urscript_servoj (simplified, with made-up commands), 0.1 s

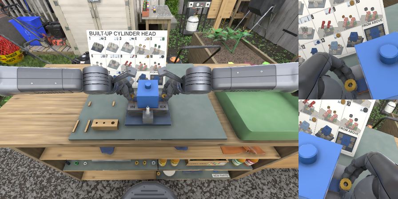R joints 107 40 -109 119 55 -60 106, 461 -73 97, 4 34 -94, 99 -12 0, 18, tips 15 30 124, 24 64 125, 6 63 125, -10 40 60, -21 40 54. L joints 105 43 -107 119 54 -60 103, 461 83 98, 4 -34 -94, -99 -12 0, 18, tips 16 -30 125, 24 -63 125, 6 -63 125, -10 -40 61, -21 -40 55. Torso joints 274. Base. Head 0 45. Camera 71 -1 496, 68 0 -73, 0 -100 0
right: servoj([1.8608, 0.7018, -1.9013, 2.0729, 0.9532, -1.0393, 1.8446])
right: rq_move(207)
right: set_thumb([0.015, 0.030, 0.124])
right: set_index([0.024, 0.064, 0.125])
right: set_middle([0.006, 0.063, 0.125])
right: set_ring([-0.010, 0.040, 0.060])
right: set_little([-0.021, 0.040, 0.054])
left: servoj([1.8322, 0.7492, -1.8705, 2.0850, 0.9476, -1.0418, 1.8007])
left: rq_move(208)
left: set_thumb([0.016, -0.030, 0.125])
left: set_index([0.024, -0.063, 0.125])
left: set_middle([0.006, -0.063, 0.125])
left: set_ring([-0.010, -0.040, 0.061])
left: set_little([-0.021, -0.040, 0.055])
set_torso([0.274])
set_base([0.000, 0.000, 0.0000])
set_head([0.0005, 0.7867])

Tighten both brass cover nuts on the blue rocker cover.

right: servoj([1.8446, 0.5911, -1.8698, 2.0880, 0.9216, -1.3362, 2.2077])
right: rq_move(246)
right: set_thumb([0.017, 0.045, 0.119])
right: set_index([0.022, 0.054, 0.122])
right: set_middle([0.005, 0.056, 0.122])
right: set_ring([-0.010, 0.041, 0.057])
right: set_little([-0.021, 0.041, 0.052])
left: servoj([1.8663, 0.7990, -1.9271, 1.9961, 1.1737, -0.7618, 1.3259])
left: rq_move(247)
left: set_thumb([0.016, -0.050, 0.119])
left: set_index([0.022, -0.054, 0.122])
left: set_middle([0.006, -0.055, 0.122])
left: set_ring([-0.010, -0.041, 0.058])
left: set_little([-0.021, -0.040, 0.053])
